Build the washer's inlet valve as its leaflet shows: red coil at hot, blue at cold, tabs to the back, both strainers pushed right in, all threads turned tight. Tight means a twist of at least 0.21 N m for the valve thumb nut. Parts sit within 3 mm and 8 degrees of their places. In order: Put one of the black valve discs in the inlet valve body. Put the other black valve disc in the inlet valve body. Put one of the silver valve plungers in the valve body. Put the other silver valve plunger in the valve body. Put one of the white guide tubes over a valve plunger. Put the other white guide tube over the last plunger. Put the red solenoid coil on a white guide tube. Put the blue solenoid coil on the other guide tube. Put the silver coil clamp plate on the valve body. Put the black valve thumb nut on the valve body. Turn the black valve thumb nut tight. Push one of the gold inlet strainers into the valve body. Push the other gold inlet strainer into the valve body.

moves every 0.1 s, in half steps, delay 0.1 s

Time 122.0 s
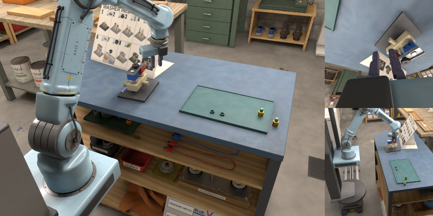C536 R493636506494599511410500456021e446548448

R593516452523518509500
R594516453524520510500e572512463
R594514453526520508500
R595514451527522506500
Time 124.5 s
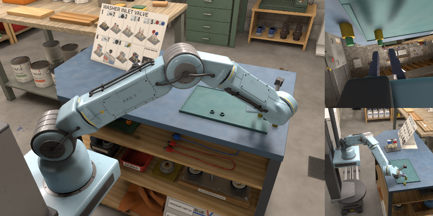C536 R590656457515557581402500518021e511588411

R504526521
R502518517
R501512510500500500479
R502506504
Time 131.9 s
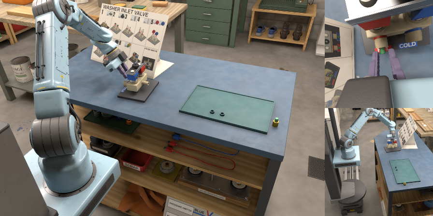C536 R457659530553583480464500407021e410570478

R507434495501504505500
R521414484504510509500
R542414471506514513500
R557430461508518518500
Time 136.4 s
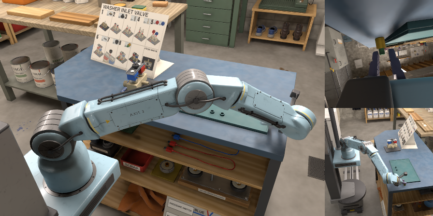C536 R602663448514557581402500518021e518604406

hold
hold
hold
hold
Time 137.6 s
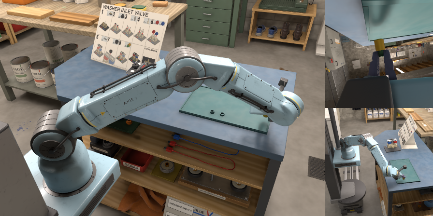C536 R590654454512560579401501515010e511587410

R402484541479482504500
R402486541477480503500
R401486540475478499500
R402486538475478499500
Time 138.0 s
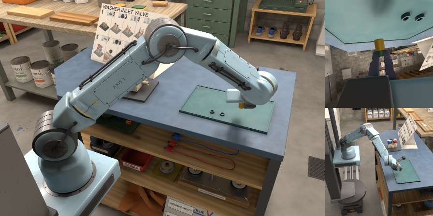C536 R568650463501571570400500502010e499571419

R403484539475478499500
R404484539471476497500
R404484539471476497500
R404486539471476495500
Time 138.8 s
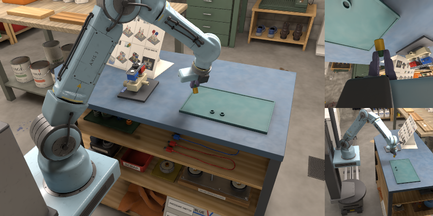C536 R526644480488593534406501466010e469552436

R406484538473474487500
R408482539473474487500
R408482539472474484500
R408482539475474483500
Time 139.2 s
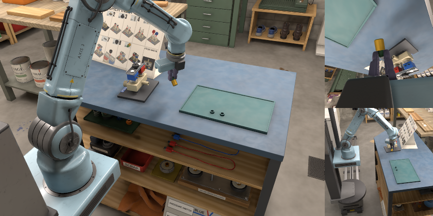C536 R505640489493599512414500448010e453547442

R408482539476474481500
R409482542476476481500
R409482542479476481500
R409482542482476480500
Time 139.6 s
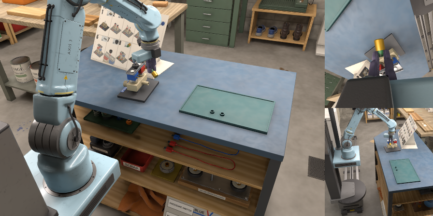C536 R487637496504600496425501434010e437545446

R409482542482476480500
R409482542482476480500
R409484542484478479500
R409490542487478479500
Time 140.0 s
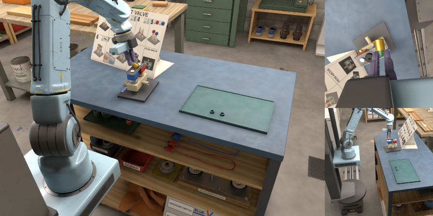C536 R464632506523596482440500420010e424545450

R412504544489480480500
R421532540489482482500e453530537
R437558533489482482500
R467582520491482483500
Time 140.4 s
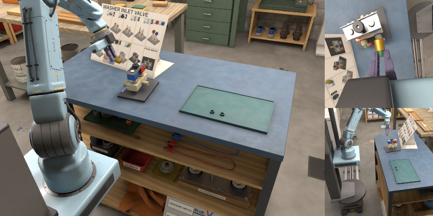C536 R445634515540589479453500412010e412550456

R493596508493484484500
R514590496497490489500
R518576492499494495500
R516552493
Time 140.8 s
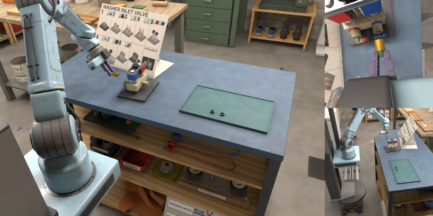C536 R442651518552583479462500407010e405559467

R511532497
R505514499
R501504498
hold
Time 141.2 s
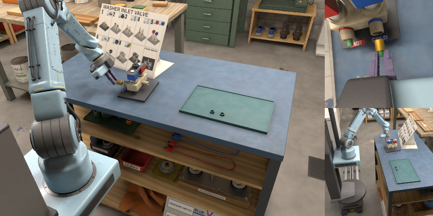C536 R445661517553582479464500407010e405563470

hold
R510500499
R519500495500498500500
R523500492
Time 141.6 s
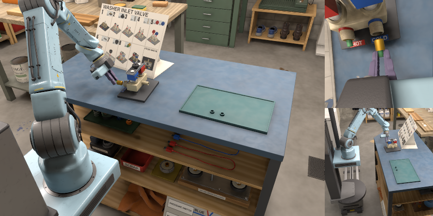C536 R445661517553582479464500407010e405563470

R524500491
R524500491
R521500491
R515500495
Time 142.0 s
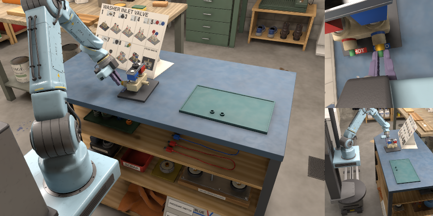C536 R451661515554582480464500407010e407562470

R509500496
hold
hold
R502500501498500499511
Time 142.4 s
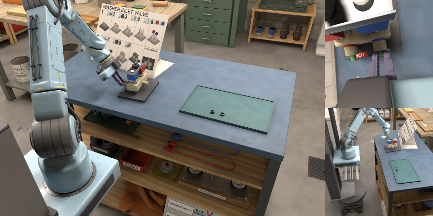C536 R453661514554582480464500407010e408562470

hold
R501500498500500500500
hold
hold
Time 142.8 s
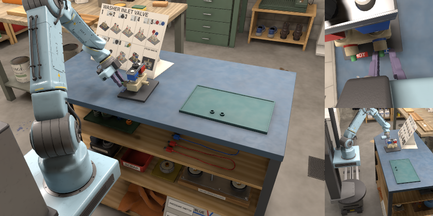C536 R453661514554582480465500406021e408562470

R502500504
R501500505
R493494508
R483488509
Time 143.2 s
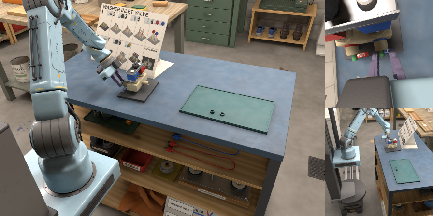C536 R453661514554582480464500407021e408562470

R480482507502500501500
R483476506502500504500
R487458506503500511500
R490438506507500520540
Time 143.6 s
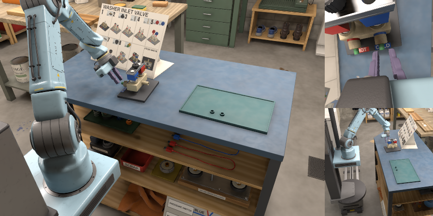C536 R449657516553583480464501407021e408560468

R489422503511502532540
R485416505515500541540
R485426505515500541540
R488438505514500536529
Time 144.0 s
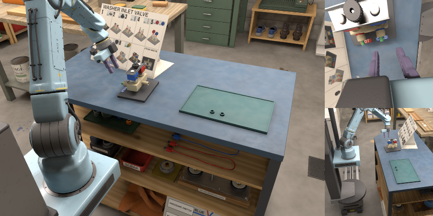C536 R446641517533594488464500407043e416550457

R491458504508500526500
R495474504505500515500
R496490502502500508500
R500496500
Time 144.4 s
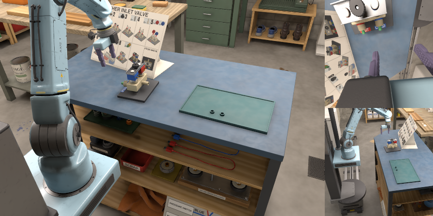C536 R445632518515599494464500407072e422545449

hold
hold
hold
hold
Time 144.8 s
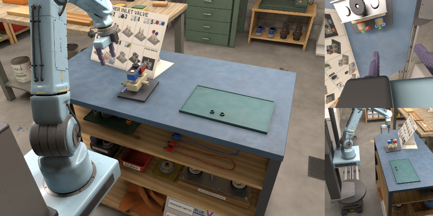C536 R444631518513599495464500407072e423545449

hold
hold
hold
hold
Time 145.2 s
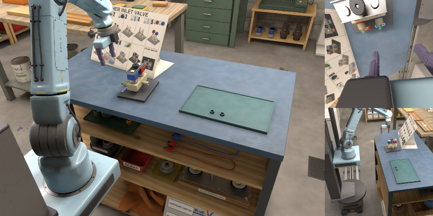C536 R444631518513599495464500407072e423545449

hold
hold
hold
hold
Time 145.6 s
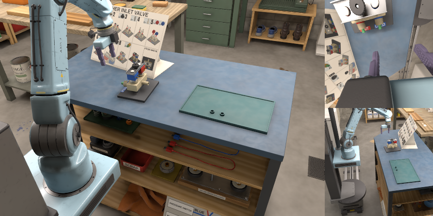C536 R444631518513599495464500407072e423545449

done
